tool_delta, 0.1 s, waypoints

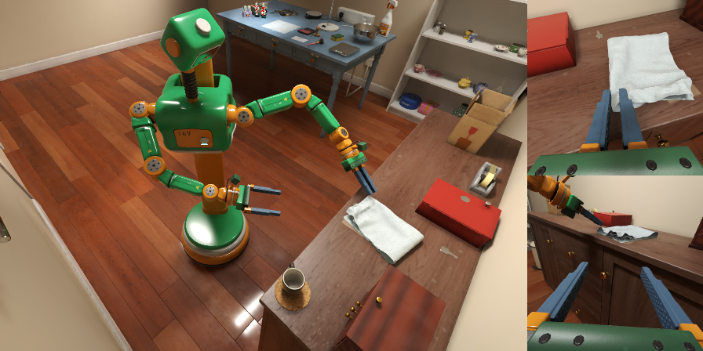R 80 724 563, 99 11 -6, -6 0 -100, 80. L 418 707 616, 50 50 -71, -82 1 -57, 12. Camera 1554, 3 72 69, 100 -5 0

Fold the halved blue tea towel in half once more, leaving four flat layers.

R500500500500501501500 L488500506500500500500
